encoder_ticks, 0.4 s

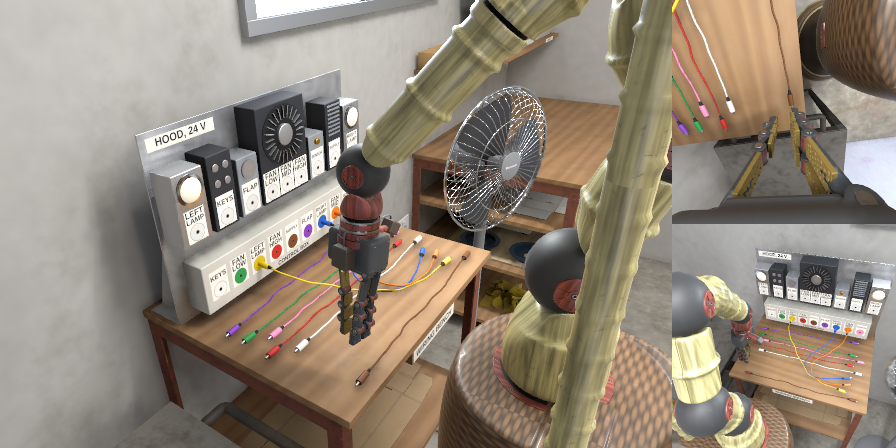R joints -18 -21 33 127 10 38 -73, 332 129 117, 2 12 -99, -99 12 0, 19. Torso joints 169. Camera -63 692 679, 53 -71 -47, -81 -58 -4
1847,1814,2419,3496,2167,2479,1212,19,169

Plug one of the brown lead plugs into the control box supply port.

1824,1819,2442,3505,2174,2454,1139,19,169
